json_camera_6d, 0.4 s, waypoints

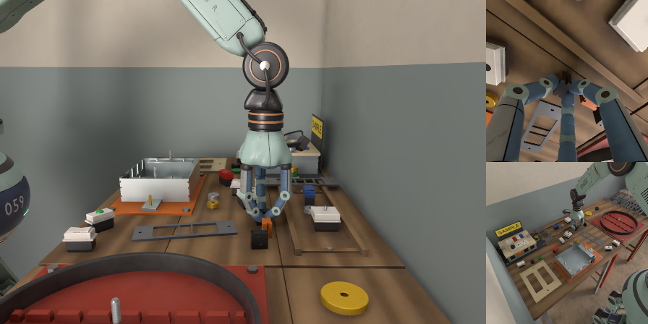R 37 89 655, -1 97 24, 11 24 -96, 11, tips 0 -21 149, 8 6 147, -8 6 147. Base. Camera 271, 0 -97 -24
{"arm": {"position": [0.037, 0.089, 0.655], "rotation": [0.994, -0.020, 0.107, 0.108, 0.239, -0.965], "gripper": 0.011, "thumb": [0.000, -0.021, 0.149], "index": [0.008, 0.006, 0.147], "middle": [-0.008, 0.006, 0.147]}, "base": [0.000, 0.000, 0.000]}

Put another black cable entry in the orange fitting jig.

{"arm": {"position": [0.036, 0.081, 0.653], "rotation": [0.991, -0.025, 0.128, 0.130, 0.238, -0.962], "gripper": 0.000, "thumb": [0.000, -0.007, 0.143], "index": [0.005, -0.002, 0.144], "middle": [-0.004, -0.002, 0.143]}, "base": [0.000, 0.000, 0.000]}
